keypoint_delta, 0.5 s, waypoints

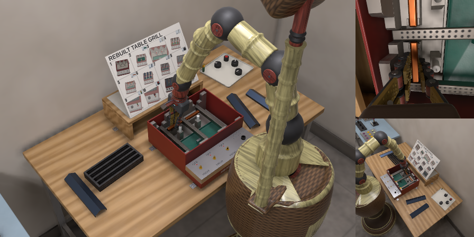R -18 1412 1402, -11 99 12, 64 16 -75, 13. Base. Camera 1503, 0 70 71, 100 0 0

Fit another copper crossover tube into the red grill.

R500506500503501495495498506 B500500500
